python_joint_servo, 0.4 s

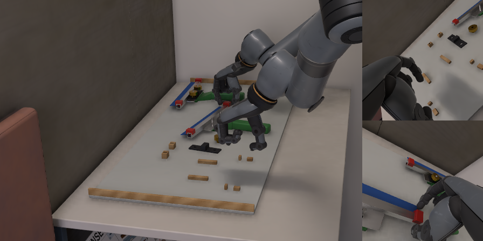R joints 68 73 -93 97 42 -55 92, 656 -355 40, 0 -6 -100, 88 -47 3, 18, tips 16 23 123, 26 70 125, 6 45 70, -13 41 63. L joints 106 72 -126 134 36 -45 100, 513 119 101, -1 -1 -100, -98 18 1, 30, tips 18 -15 108, 27 -78 109, 6 -44 75, -13 -40 67. Torso joints 632. Camera 238 1329 650, 30 -88 -36, -95 -30 -5
right.servo_j([1.193, 1.270, -1.621, 1.702, 0.739, -0.963, 1.601])
right.gripper.move(0.018)
right.move_thumb(0.016, 0.023, 0.123)
right.move_index(0.026, 0.070, 0.125)
right.move_middle(0.006, 0.045, 0.070)
right.move_ring(-0.013, 0.041, 0.063)
left.servo_j([1.845, 1.262, -2.197, 2.332, 0.624, -0.785, 1.738])
left.gripper.move(0.030)
left.move_thumb(0.018, -0.015, 0.108)
left.move_index(0.027, -0.078, 0.109)
left.move_middle(0.006, -0.044, 0.075)
left.move_ring(-0.013, -0.040, 0.067)
torso.move(0.632)

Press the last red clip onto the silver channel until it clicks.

right.servo_j([1.209, 1.312, -1.604, 1.759, 0.758, -0.993, 1.587])
right.move_thumb(0.017, 0.023, 0.123)
right.move_middle(0.006, 0.044, 0.074)
right.move_ring(-0.013, 0.040, 0.066)
left.gripper.move(0.029)
left.move_thumb(0.018, -0.014, 0.108)
left.move_index(0.027, -0.079, 0.109)
left.move_ring(-0.013, -0.041, 0.066)
